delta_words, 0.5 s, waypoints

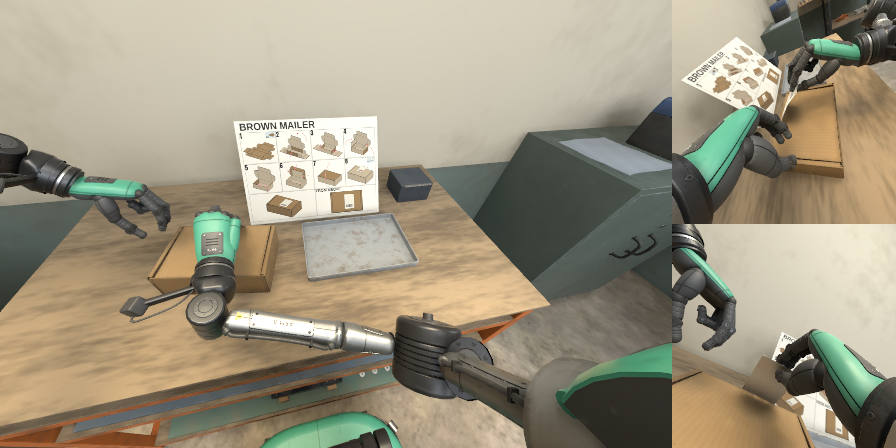R -250 348 350, -28 53 80, -4 -84 54, 0, tips 16 42 123, 25 52 125, 7 50 125, -10 43 56, -22 42 51. L -394 361 344, 25 96 -15, -85 14 -51, 25, tips 15 -27 125, 24 -67 126, 7 -67 125, -10 -41 66, -21 -39 59. Base. Head -12 37. Camera 507, 2 70 71, 100 -3 0

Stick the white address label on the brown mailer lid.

R right 3 down 38 near 25 tipright 1t500526486i496488494m498485491r500500500l501499501 L right 43 down 9 away 20 tipaway 4 cw 6 tipleft 6 open 1t500500500l500500500 B500500500
